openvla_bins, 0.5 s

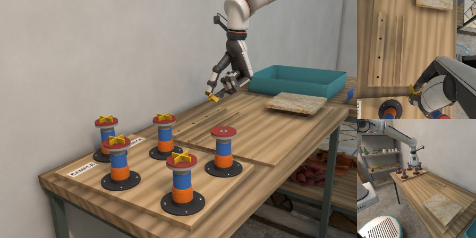R 118 -88 1212, -62 78 7, 70 52 49, 0, tips 22 53 176, 23 83 178, 9 64 89, -14 61 80, -31 59 73. Base. Camera 1355, -4 -94 -34

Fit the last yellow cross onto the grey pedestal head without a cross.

135 133 85 160 61 82 0 128 128 128 128 128 128 128 128 128 128 128 128 128 128 128 128 128 128
